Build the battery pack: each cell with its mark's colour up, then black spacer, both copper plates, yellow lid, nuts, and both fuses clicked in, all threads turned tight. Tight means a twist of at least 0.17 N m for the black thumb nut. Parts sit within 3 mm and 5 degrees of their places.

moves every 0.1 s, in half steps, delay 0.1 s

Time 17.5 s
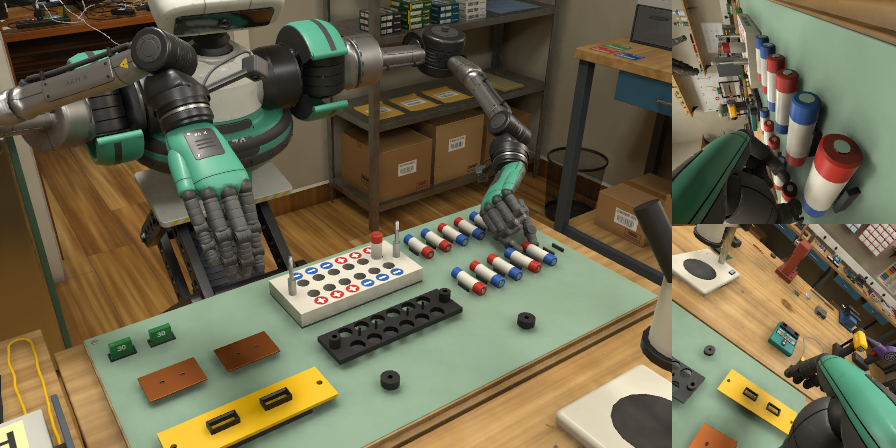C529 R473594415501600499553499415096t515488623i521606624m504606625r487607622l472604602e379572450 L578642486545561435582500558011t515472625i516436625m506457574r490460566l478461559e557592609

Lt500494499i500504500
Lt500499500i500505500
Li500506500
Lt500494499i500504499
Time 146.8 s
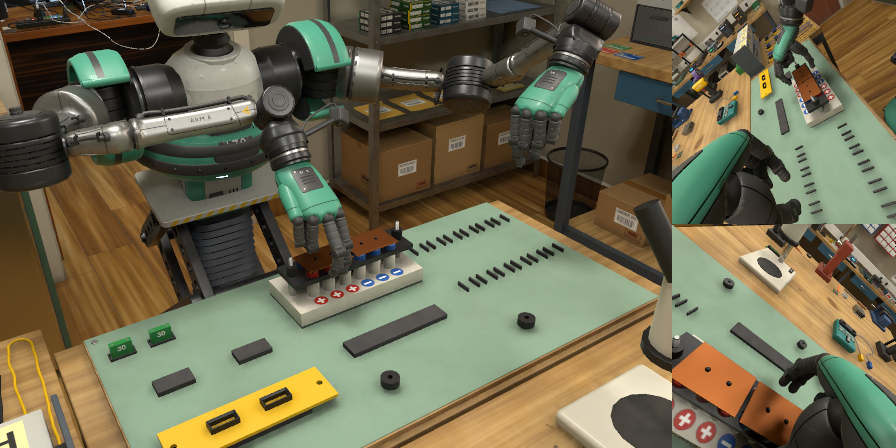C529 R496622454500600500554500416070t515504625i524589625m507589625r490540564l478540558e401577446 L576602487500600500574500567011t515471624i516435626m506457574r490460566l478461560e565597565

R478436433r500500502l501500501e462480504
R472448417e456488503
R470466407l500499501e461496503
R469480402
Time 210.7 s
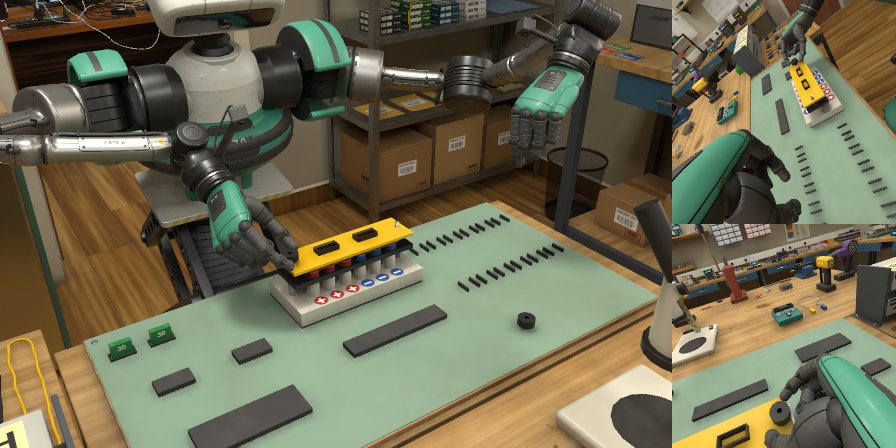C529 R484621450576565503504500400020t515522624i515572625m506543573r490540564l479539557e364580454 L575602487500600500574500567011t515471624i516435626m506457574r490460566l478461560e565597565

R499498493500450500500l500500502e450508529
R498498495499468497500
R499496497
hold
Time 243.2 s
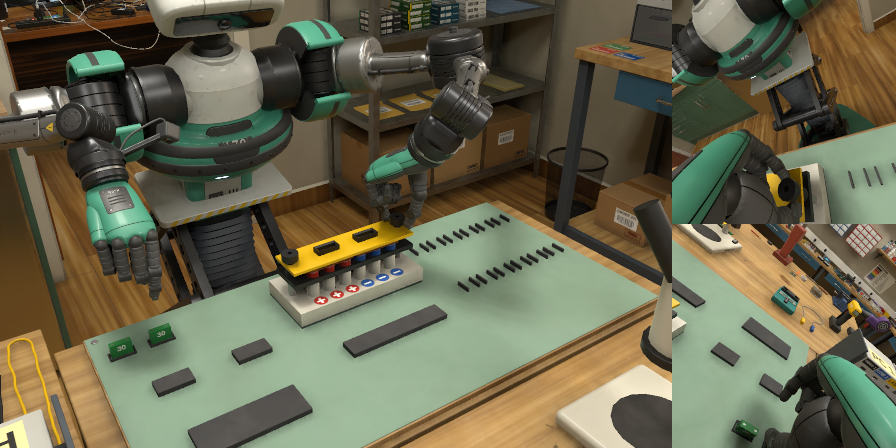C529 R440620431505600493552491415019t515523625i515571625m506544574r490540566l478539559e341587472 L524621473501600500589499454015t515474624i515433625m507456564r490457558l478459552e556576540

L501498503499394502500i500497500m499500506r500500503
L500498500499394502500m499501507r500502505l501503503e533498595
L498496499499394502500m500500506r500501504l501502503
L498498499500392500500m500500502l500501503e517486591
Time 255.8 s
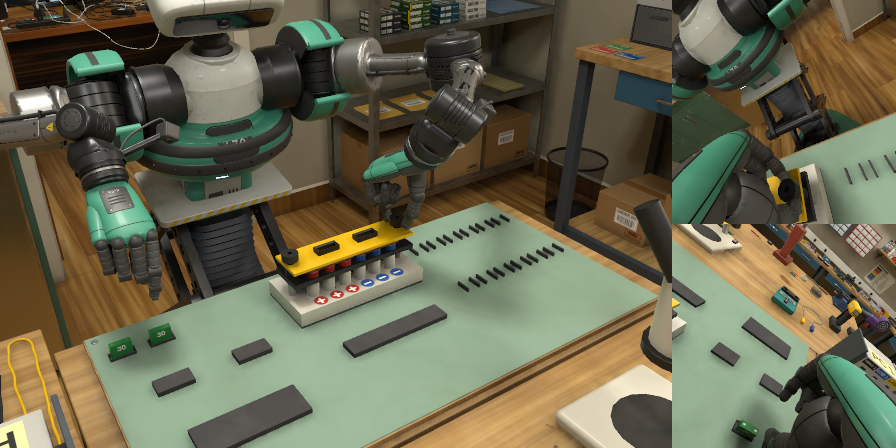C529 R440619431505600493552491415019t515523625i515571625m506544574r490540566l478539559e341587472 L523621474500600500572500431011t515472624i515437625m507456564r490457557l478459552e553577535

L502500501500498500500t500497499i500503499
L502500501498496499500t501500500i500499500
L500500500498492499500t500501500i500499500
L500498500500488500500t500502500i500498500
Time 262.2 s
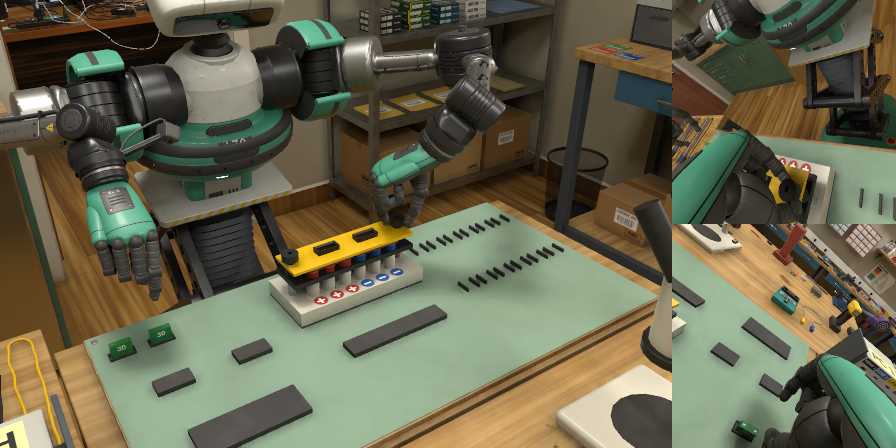C529 R440620431505600493552491415019t515523625i515571625m506544574r490540566l478539559e341587472 L523621473499600500597501476010t516471624i515438625m507455562r490458556l478458551e559578546

Lt500486496i502514496r500499500
Lt500494498i501506498
Lt500501500i500499500r500501500
Lr500501500
Lt500502500i500499500
Lt500502500i500498500
Lt500504500i500497500
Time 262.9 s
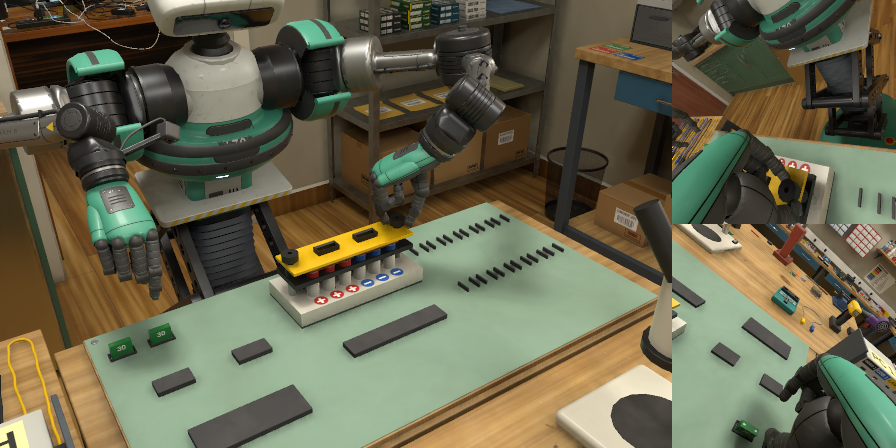C529 R440619431505600493552491415019t515523625i515571625m506544574r490540566l478539559e341587472 L523621474500600500597500477014t516474624i515435626m507455562r490458556l478458551e559578546

Lt500504500i500494500m500501505r500500503l500501501
Lm500501506r500501504l501502505
Lm499500506r500501507l500501504
Lm499500506l500501503
L501500498510482498500m499500506r500501505l500500502
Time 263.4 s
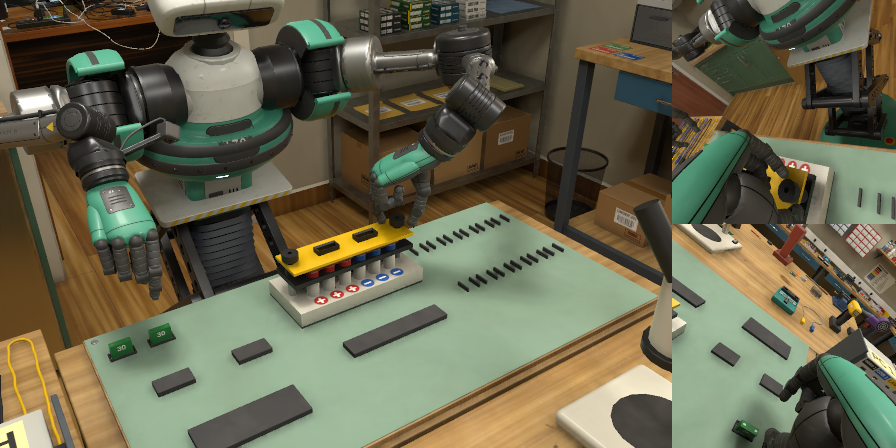C529 R440619431505600493552491415019t515523625i515571625m506544574r490540566l478539559e341587472 L523621474500600500597500477020t515477624i515429626m506456569r490459562l478460555e559578546

L503502495524456496500m500500502r500500502
L504502493532442498500m500500502r500500502l501500502e498492499
L503502495535438502500e500492504
L503500495535436506500m500500502l500500502
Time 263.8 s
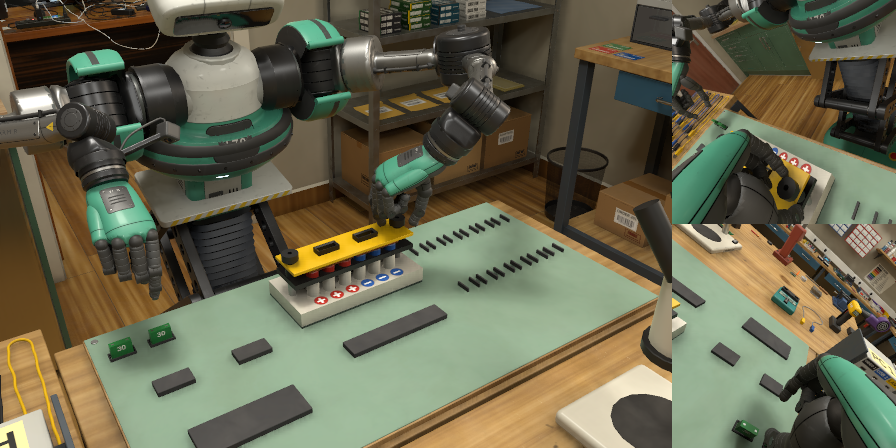C529 R440619431505600493552491415019t515523625i515571625m506544574r490540566l478539559e341586472 L524622473498598517600500508020t515477624i515429626m506457573r490460566l479460557e559577546

L504500496533436510500
L505502498531436513500e511504523
L507502499530436517500
L509502500526436520500
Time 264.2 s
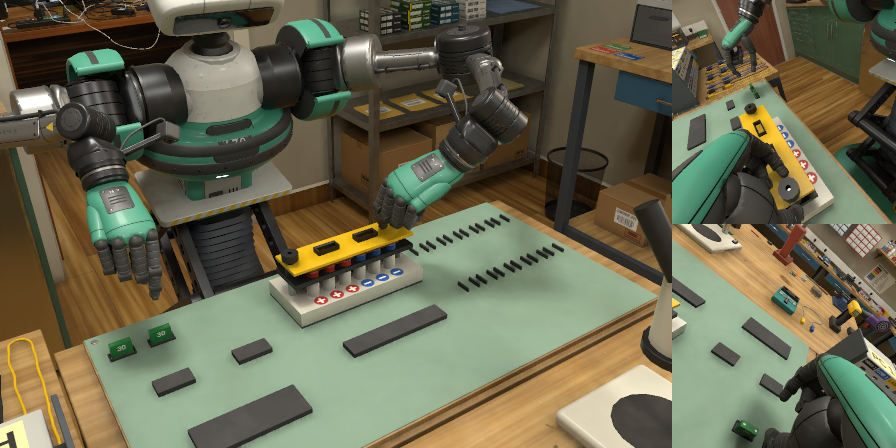C529 R440620431505600493552491415019t515523625i515571625m506544574r490540566l478539559e341587472 L524622473478591536585500552020t515477624i515429626m506457574r490460566l478460559e561578551

L508502502524436523500l501501501
L509502504522436527500
L508504506519438530500
L508504506513438531500e515538577
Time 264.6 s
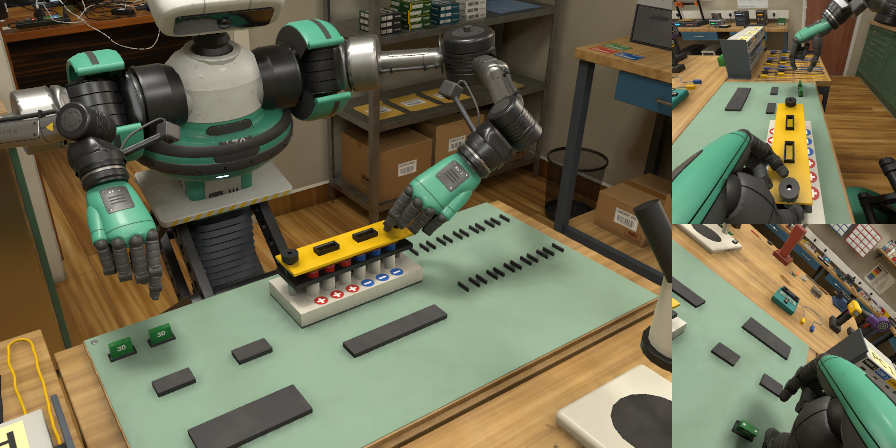C529 R440619431505600493552491415019t515523625i515571625m506544574r490540566l478539559e341587472 L525622473446578533552500585020t515477624i515429626m506457574r490460566l479461560e565582563

L505504507511436532500
L506504510508436533500
L505502512505436534500
L503504513500436536500
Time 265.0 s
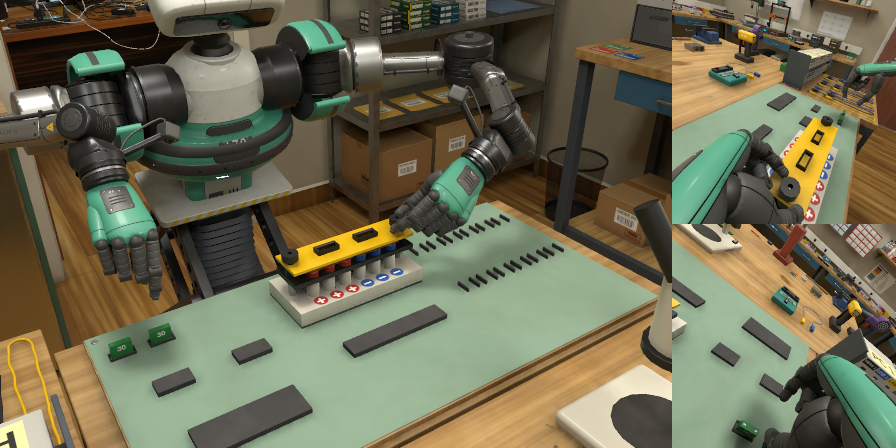C529 R440619431505600493552491415019t515523625i515571625m506544574r490540566l478539559e341587472 L525622474420560506508500600020t515477624i515429626m506456574r490460566l479461560e566589582

L501504512496438534500
L501504507495454524500
hold
L500500500499496502500
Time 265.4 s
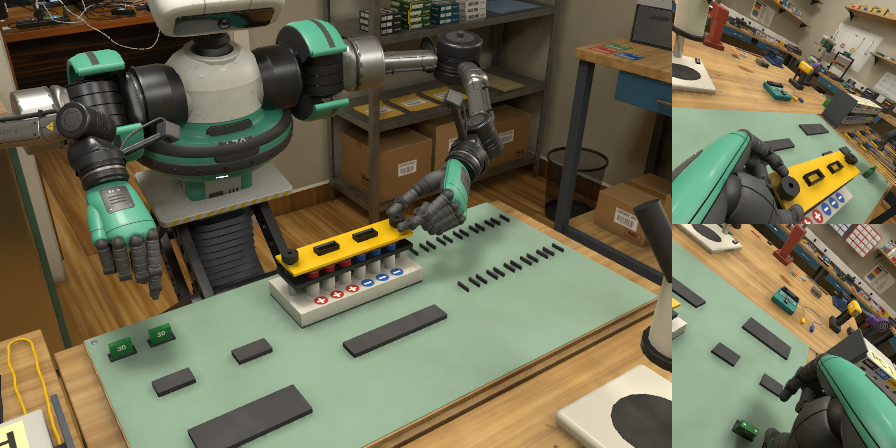C529 R440619431505600493552491415019t515523625i515571625m506544574r490540566l478539559e341587472 L525622475413542473471500596020t515477624i515429626m506456574r490460566l479461560e563592595

hold
L500500500
hold
hold
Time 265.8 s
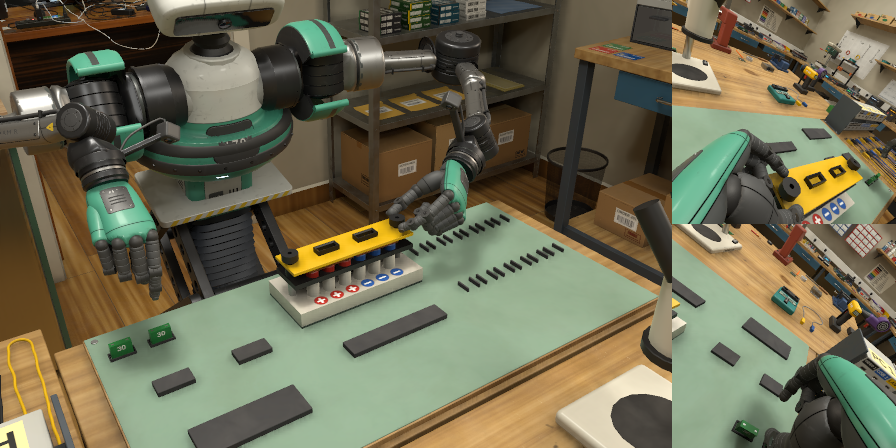C529 R440619431505600493552491415019t515523625i515571625m506544574r490540566l478539559e341587472 L525622474413542473470500596020t515477624i515429626m506456574r490460566l479461560e563592595

L498500499
hold
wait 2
Lt500497500i500504500
Lt500496500i500505500
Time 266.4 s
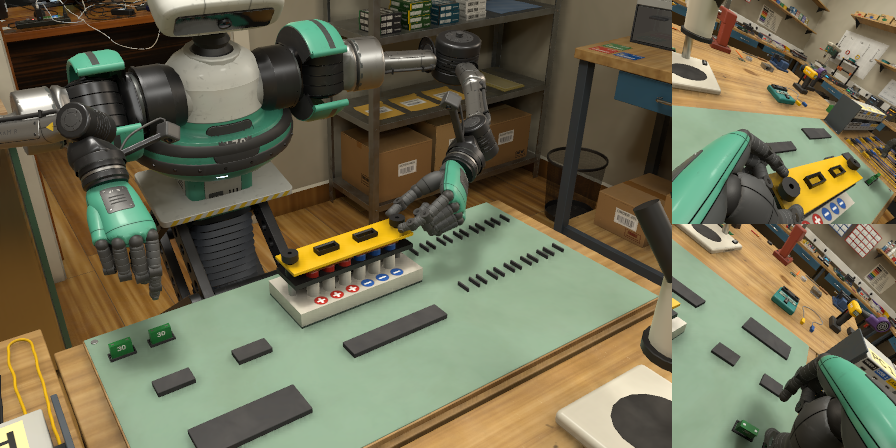C529 R440619431505600493552491415019t515523625i515571625m506544574r490540566l478539559e341587472 L525622474413542473471500596019t516477624i515429626m506456574r490460566l479461560e563592595

L500500500t500496500i500506500
Lt500496500i500506500
Lt500496500i500501499
Li500501499
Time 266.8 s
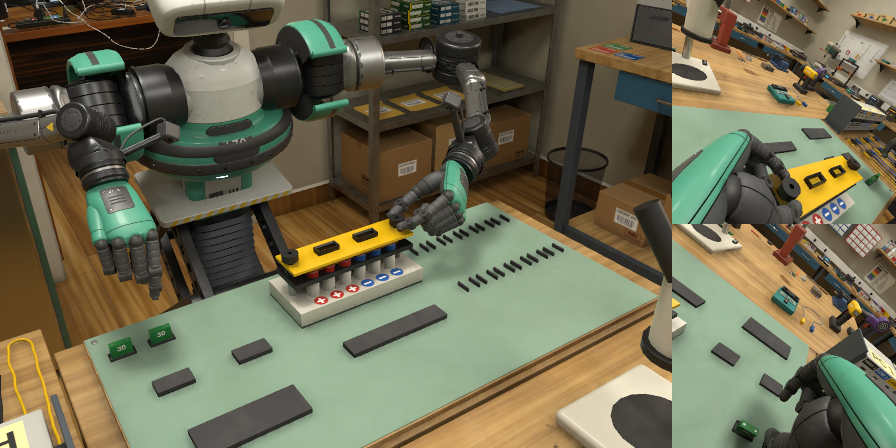C529 R440619431505600493552491415019t515523625i515571625m506544574r490540566l478539559e341587472 L525622474413542473471500596012t516472624i515434626m506456574r490460566l479461560e563592595

Lt499499500i500505499
Lt501480493i503525492m500500498r500500498l500499498
Lt504462482i508541480m500500497r500500497l500500497
Lt507454473i511547469m500500497l501500497
Li511546470m500500497r500500497l501500497
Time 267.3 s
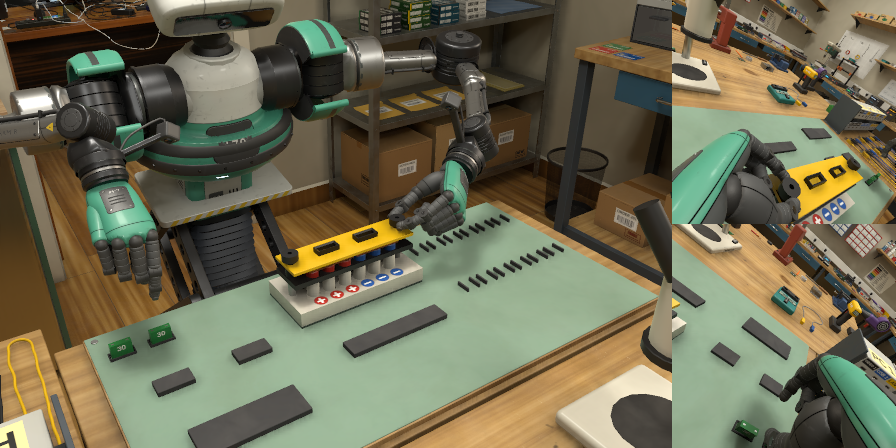C529 R440619431505600493552491415019t515523625i515571625m506544574r490540566l478539559e341587472 L525622474413542473471500596007t515469624i515437625m506456571r490460564l479461557e563592594

Lt507455474i511547470m500500497r500500497
Lm500500497l500500498
Lt506457475i511548470m500500497r500500497l500500498
hold
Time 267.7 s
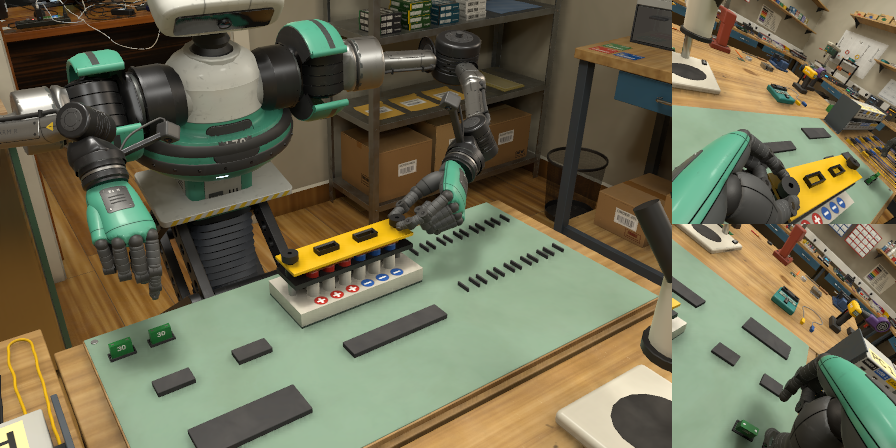C529 R440619431505600493552491415019t515523625i515571625m506544574r490540566l478539559e341587472 L525622474413542473471500596007t515467623i515435625m506456568r490460560l479461554e563592595

L503500499501504498500m500500497r500499497l500499498
L502500496501518498500
L504498493500532500500m500500497r500499498l500499498
L504498493499538502500
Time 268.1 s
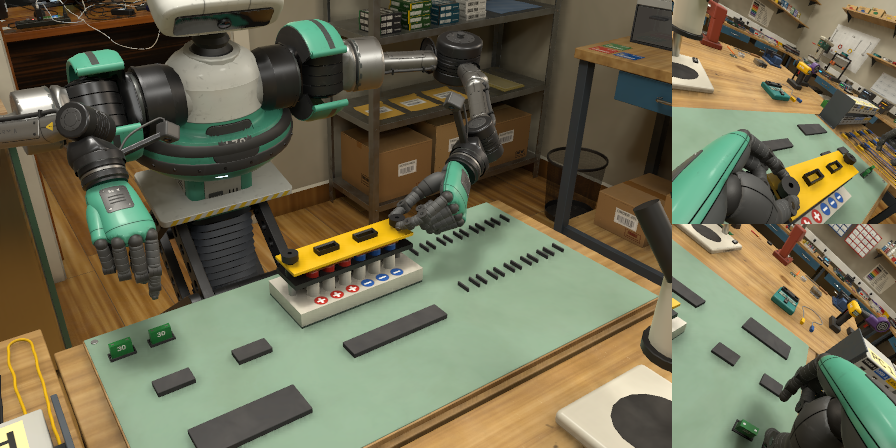C529 R440619431505600492552491415019t515523625i515571625m506544574r490540566l478539559e341587472 L525622474411543484483500598007t515467623i515435625m506456565r490459558l479460552e565592590

L504498493499534502500e508516448
L502498496500520500500m500499499r499499499l500499499e504516470
hold
L503498499500502500500
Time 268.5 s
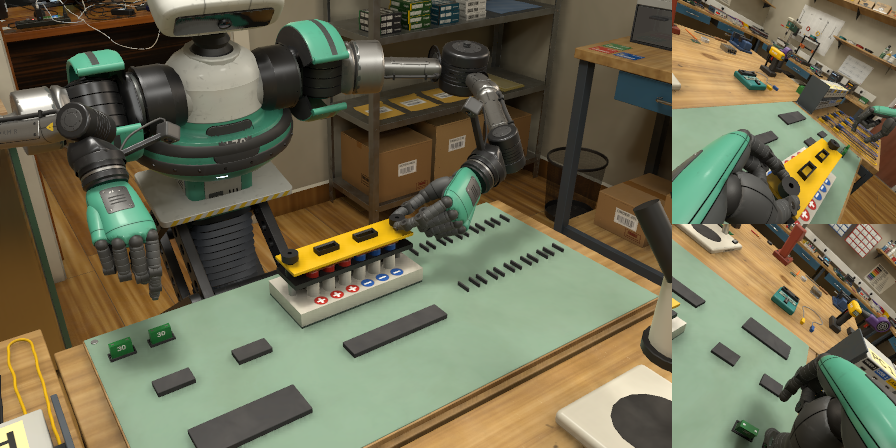C529 R440619431505600493552491415019t515523625i515571625m506544574r490540566l478539559e341587472 L525622474409542498498500600007t516467623i515436625m506455563r490458556l478459551e566594583

hold
hold
L501498498500508500500
L502498496500516500500
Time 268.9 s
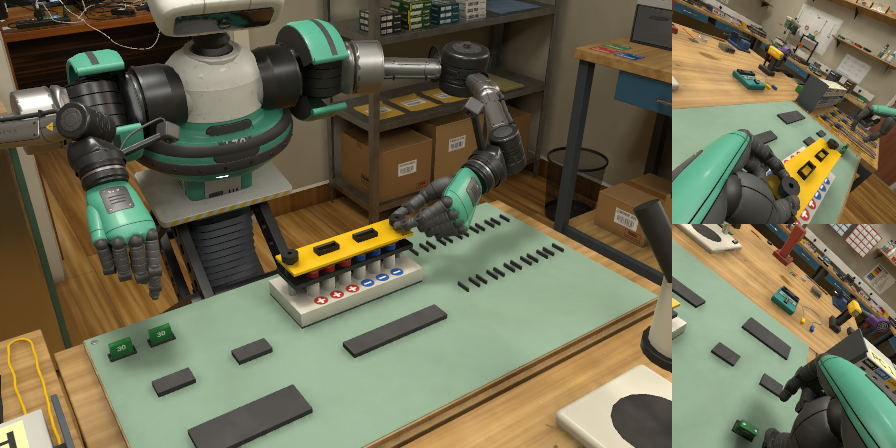C529 R440619431505600493552491415019t515523625i515571625m506544574r490540566l478539559e341587472 L525622474409542501501500600007t516467623i515436625m507455563r490458556l478458551e566594582

L502498496500514500500e501512476
hold
hold
hold
